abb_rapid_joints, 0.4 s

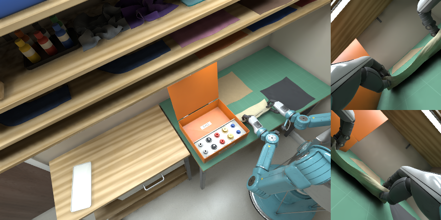R joints 17 27 -63 108 -56 -64 86, 467 -99 35, 65 -1 -76, 76 -1 65, 3, tips 15 37 123, 21 49 125, 5 60 124. L joints 15 25 -59 107 -56 -60 84, 469 90 35, 65 -2 -76, -76 1 -65, 0, tips 14 -44 122, 24 -54 125, 4 -59 124. Torso joints 306. Base. Camera 104 701 1178, 54 -15 -83, -48 -86 -16
T_ROB_R: MoveAbsJ [17.3,27.0,-62.7,107.9,-55.9,-64.2,86.0], vmax, fine, tool0;
T_ROB_R: g_MoveTo 3.0;
T_ROB_R: Set_thumb [14.6,36.9,123.4];
T_ROB_R: Set_index [21.3,49.3,125.3];
T_ROB_R: Set_middle [4.7,60.4,123.5];
T_ROB_L: MoveAbsJ [15.1,25.2,-59.4,107.5,-56.2,-59.9,83.6], vmax, fine, tool0;
T_ROB_L: g_MoveTo 0.0;
T_ROB_L: Set_thumb [14.2,-44.0,122.1];
T_ROB_L: Set_index [23.6,-54.5,125.2];
T_ROB_L: Set_middle [3.6,-59.3,123.7];
Set_torso [306.2];
Set_base [0.0,0.0,0.0];

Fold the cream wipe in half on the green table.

T_ROB_R: MoveAbsJ [12.8,27.9,-65.0,107.8,-65.3,-65.6,91.6], vmax, fine, tool0;
T_ROB_R: g_MoveTo 0.6;
T_ROB_R: Set_thumb [17.6,56.7,115.3];
T_ROB_R: Set_index [18.9,31.6,116.6];
T_ROB_R: Set_middle [4.7,59.1,122.9];
T_ROB_L: MoveAbsJ [11.4,26.2,-62.2,107.1,-65.7,-61.5,89.8], vmax, fine, tool0;
T_ROB_L: Set_thumb [18.0,-59.9,115.1];
T_ROB_L: Set_index [19.6,-40.2,119.1];
T_ROB_L: Set_middle [4.0,-54.9,121.8];
Set_base [0.0,0.2,0.0];
